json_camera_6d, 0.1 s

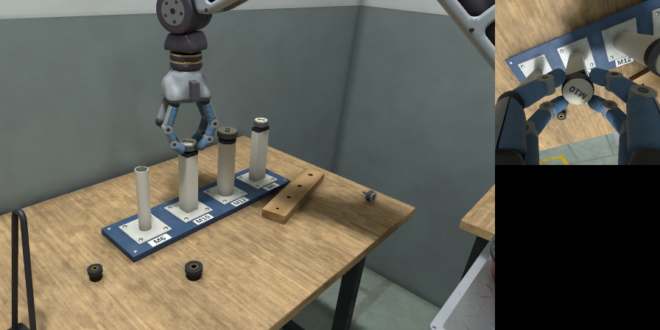R -121 -47 822, -5 90 44, 89 -16 42, 26, tips 19 -20 146, 18 22 146, -18 21 146, -18 -20 146. Base. Camera 1261, 6 -90 -44
{"arm": {"position": [-0.121, -0.047, 0.822], "rotation": [-0.449, -0.411, 0.793, 0.892, -0.160, 0.422], "gripper": 0.026, "thumb": [0.019, -0.020, 0.146], "index": [0.018, 0.022, 0.146], "middle": [-0.018, 0.021, 0.146], "ring": [-0.018, -0.020, 0.146]}, "base": [0.000, 0.000, 0.000]}

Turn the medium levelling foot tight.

{"arm": {"position": [-0.121, -0.047, 0.822], "rotation": [-0.850, -0.263, 0.457, 0.525, -0.346, 0.778], "gripper": 0.027, "thumb": [0.019, -0.021, 0.146], "index": [0.018, 0.022, 0.145], "middle": [-0.018, 0.021, 0.146], "ring": [-0.018, -0.020, 0.146]}, "base": [0.000, 0.000, 0.000]}
